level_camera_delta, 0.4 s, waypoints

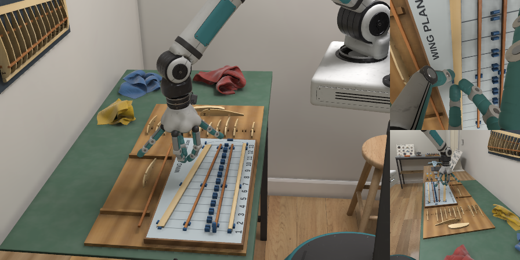R -63 747 1313, 5 100 2, 28 0 -96, 12, tips 0 -14 147, 111 -36 131, 8 11 147, -8 11 146, -113 -37 129. Base. Camera 840, -2 46 89, 100 5 0

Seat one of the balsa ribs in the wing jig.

R473500508499553502501t500500500i502499498m500500500r500500500l501500500 B500500500
